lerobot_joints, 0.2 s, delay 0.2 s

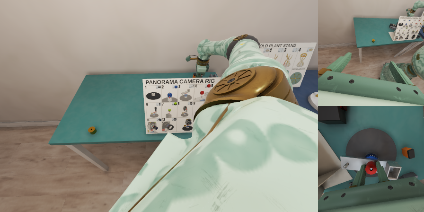R joints 45 82 -74 44 132 -75 129, 270 -750 108, 0 0 -100, 46 -89 0, 29. L joints 69 67 -41 92 -92 99 -79, 490 311 424, 23 -72 -65, -96 -29 -2, 110. Torso joints 402. Base. Head -54 50. Camera 90 -63 633, 37 -52 -77, -81 -58 0
{"right_j1.pos": 45.4, "right_j2.pos": 82.1, "right_j3.pos": -73.6, "right_j4.pos": 43.7, "right_j5.pos": 131.5, "right_j6.pos": -75.1, "right_j7.pos": 129.2, "right_grip.pos": 27, "left_j1.pos": 68.7, "left_j2.pos": 66.6, "left_j3.pos": -40.9, "left_j4.pos": 92.3, "left_j5.pos": -92.3, "left_j6.pos": 98.9, "left_j7.pos": -78.9, "left_grip.pos": 100, "t1.pos": 401.6, "forward.pos": 0.0, "left.pos": 0.0, "turn_left.pos": 0.0, "pan.pos": -54.3, "tilt.pos": 50.5}

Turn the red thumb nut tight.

{"right_j1.pos": 45.4, "right_j2.pos": 81.8, "right_j3.pos": -73.6, "right_j4.pos": 43.1, "right_j5.pos": 131.8, "right_j6.pos": -75.7, "right_j7.pos": 130.5, "right_grip.pos": 38, "left_j1.pos": 68.7, "left_j2.pos": 66.6, "left_j3.pos": -40.9, "left_j4.pos": 92.3, "left_j5.pos": -92.3, "left_j6.pos": 98.9, "left_j7.pos": -78.9, "left_grip.pos": 100, "t1.pos": 401.5, "forward.pos": 0.0, "left.pos": 0.0, "turn_left.pos": 0.0, "pan.pos": -54.3, "tilt.pos": 50.5}
